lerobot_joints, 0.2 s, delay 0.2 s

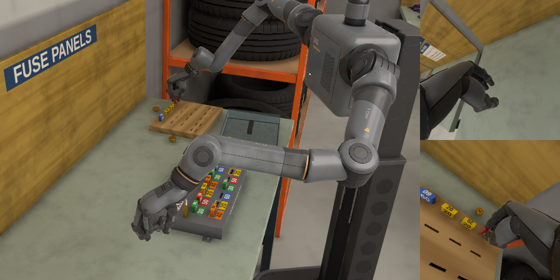R joints 59 95 -114 89 15 -13 113, 501 -591 59, 0 -1 -100, 88 -48 1, 3, tips 16 36 122, 24 56 125, 6 56 124, -13 41 59. L joints 28 56 -22 85 43 -63 29, 668 436 168, -1 1 -100, -98 -17 1, 30, tips 17 -24 124, 26 -70 125, 6 -70 124, -13 -40 67. Torso joints 754. Base. Camera 740 1327 872, -18 -87 -46, -98 18 5
{"right_j1.pos": 59.0, "right_j2.pos": 95.2, "right_j3.pos": -114.3, "right_j4.pos": 89.4, "right_j5.pos": 14.7, "right_j6.pos": -13.1, "right_j7.pos": 113.0, "right_grip.pos": 3, "right_thumb_x.pos": 16.2, "right_thumb_y.pos": 36.4, "right_thumb_z.pos": 122.5, "right_index_x.pos": 24.3, "right_index_y.pos": 55.7, "right_index_z.pos": 124.6, "right_middle_x.pos": 5.6, "right_middle_y.pos": 55.9, "right_middle_z.pos": 124.2, "right_ring_x.pos": -13.3, "right_ring_y.pos": 40.6, "right_ring_z.pos": 59.4, "left_j1.pos": 28.4, "left_j2.pos": 55.8, "left_j3.pos": -21.9, "left_j4.pos": 84.6, "left_j5.pos": 43.3, "left_j6.pos": -63.2, "left_j7.pos": 29.0, "left_grip.pos": 32, "left_thumb_x.pos": 16.9, "left_thumb_y.pos": -23.5, "left_thumb_z.pos": 123.6, "left_index_x.pos": 25.7, "left_index_y.pos": -70.4, "left_index_z.pos": 124.7, "left_middle_x.pos": 5.6, "left_middle_y.pos": -70.1, "left_middle_z.pos": 124.2, "left_ring_x.pos": -13.1, "left_ring_y.pos": -40.3, "left_ring_z.pos": 66.6, "t1.pos": 754.2, "forward.pos": 0.0, "left.pos": 0.0, "turn_left.pos": 0.0}

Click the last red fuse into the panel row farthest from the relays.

{"right_j1.pos": 75.6, "right_j2.pos": 104.9, "right_j3.pos": -120.9, "right_j4.pos": 106.4, "right_j5.pos": 31.8, "right_j6.pos": -24.1, "right_j7.pos": 93.1, "right_grip.pos": 0, "right_thumb_x.pos": 22.8, "right_thumb_y.pos": 72.8, "right_thumb_z.pos": 102.3, "right_index_x.pos": 22.3, "right_index_y.pos": 34.1, "right_index_z.pos": 113.6, "right_middle_x.pos": 5.6, "right_middle_y.pos": 36.3, "right_middle_z.pos": 113.0, "right_ring_x.pos": -13.3, "right_ring_y.pos": 42.0, "right_ring_z.pos": 56.9, "left_j1.pos": 28.5, "left_j2.pos": 55.8, "left_j3.pos": -22.0, "left_j4.pos": 84.5, "left_j5.pos": 43.3, "left_j6.pos": -63.2, "left_j7.pos": 29.0, "left_grip.pos": 32, "left_thumb_x.pos": 17.0, "left_thumb_y.pos": -23.2, "left_thumb_z.pos": 123.6, "left_index_x.pos": 25.4, "left_index_y.pos": -70.6, "left_index_z.pos": 124.8, "left_middle_x.pos": 5.6, "left_middle_y.pos": -70.3, "left_middle_z.pos": 124.3, "left_ring_x.pos": -13.1, "left_ring_y.pos": -40.3, "left_ring_z.pos": 66.7, "t1.pos": 754.1, "forward.pos": 0.0, "left.pos": 0.0, "turn_left.pos": 0.0}
